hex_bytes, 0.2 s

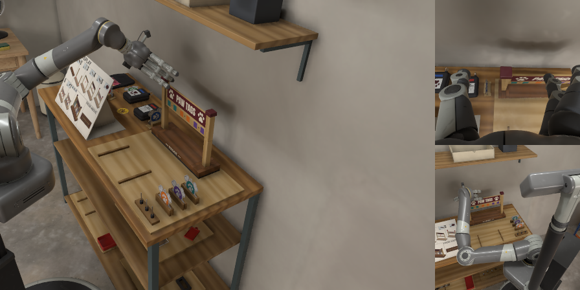R -184 604 1393, 65 64 41, 56 -4 -83, 152, tips 0 -91 176, 30 124 157, 0 90 178, -30 122 159. Base. Camera 937, 6 57 82, 99 -10 0

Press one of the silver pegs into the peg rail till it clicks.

7E582A7E180080080018B8008A0809800800800800766803800800800800800800
